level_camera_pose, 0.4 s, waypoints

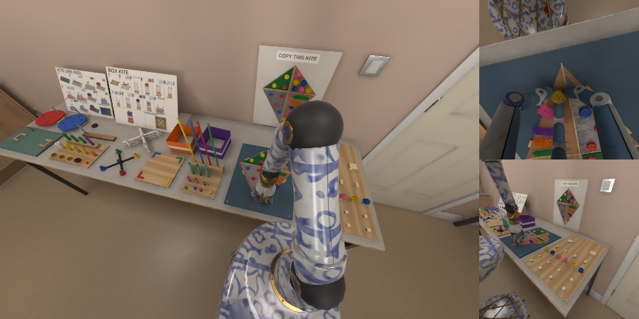R 116 751 329, 0 100 0, -56 0 83, 23, tips 0 -20 146, 16 9 146, -17 9 147. Base. Camera 1520, 0 80 60, 100 0 0
R529688332500600500444500583023t500500500i500500500m500500500 B500500500

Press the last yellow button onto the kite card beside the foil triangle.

R529688332500600500444500583031t500497500i503502500m496504500
